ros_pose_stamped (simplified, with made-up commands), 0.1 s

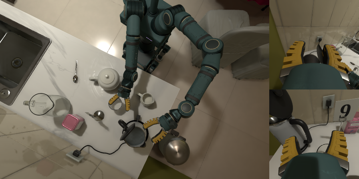R 724 242 180, 94 26 -20, 27 -96 0, 75. L 733 447 380, 93 -35 -8, -36 -93 0, 47. Camera 708 344 1124, -13 -9 -99, -59 81 0
right_pose: {position: {x: 0.7241, y: 0.2416, z: 0.1795}, orientation: {x: -0.768, y: -0.103, z: -0.626, w: 0.085}}
right_gripper: {position: 0.0751}
left_pose: {position: {x: 0.7327, y: 0.4475, z: 0.3803}, orientation: {x: 0.723, y: -0.133, z: 0.667, w: 0.123}}
left_gripper: {position: 0.0472}

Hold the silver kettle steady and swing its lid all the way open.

right_pose: {position: {x: 0.7211, y: 0.2257, z: 0.1858}, orientation: {x: -0.770, y: -0.101, z: -0.624, w: 0.084}}
right_gripper: {position: 0.0871}
left_pose: {position: {x: 0.7253, y: 0.4507, z: 0.3848}, orientation: {x: 0.723, y: -0.133, z: 0.667, w: 0.122}}
left_gripper: {position: 0.0790}
